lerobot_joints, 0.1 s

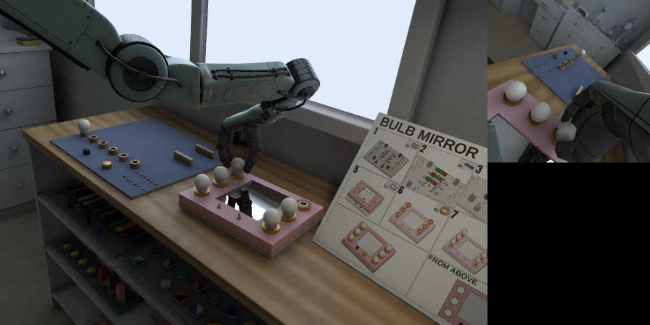R joints 22 46 46 33 -109 -115, 653 -131 75, 0 0 -100, -15 99 0, 31, tips 20 28 148, 31 78 150, 8 78 150, -13 48 79. Torso joints 616. Base. Camera -21 -716 498, 69 58 -43, 67 -74 9
{"j1.pos": 22.2, "j2.pos": 45.6, "j3.pos": 46.1, "j4.pos": 33.1, "j5.pos": -109.2, "j6.pos": -114.5, "grip.pos": 27, "thumb_x.pos": 19.6, "thumb_y.pos": 27.8, "thumb_z.pos": 148.3, "index_x.pos": 30.7, "index_y.pos": 77.6, "index_z.pos": 149.7, "middle_x.pos": 8.2, "middle_y.pos": 77.7, "middle_z.pos": 149.9, "ring_x.pos": -13.3, "ring_y.pos": 48.4, "ring_z.pos": 79.4, "t1.pos": 615.5, "forward.pos": 0.0, "left.pos": 0.0, "turn_left.pos": 0.0}

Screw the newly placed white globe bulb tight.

{"j1.pos": 22.3, "j2.pos": 45.6, "j3.pos": 46.1, "j4.pos": 33.0, "j5.pos": -109.1, "j6.pos": -114.5, "grip.pos": 12, "thumb_x.pos": 20.1, "thumb_y.pos": 37.4, "thumb_z.pos": 146.9, "index_x.pos": 29.9, "index_y.pos": 73.8, "index_z.pos": 148.5, "middle_x.pos": 8.3, "middle_y.pos": 73.2, "middle_z.pos": 148.4, "ring_x.pos": -13.3, "ring_y.pos": 48.4, "ring_z.pos": 76.9, "t1.pos": 615.5, "forward.pos": 0.0, "left.pos": 0.0, "turn_left.pos": 0.0}
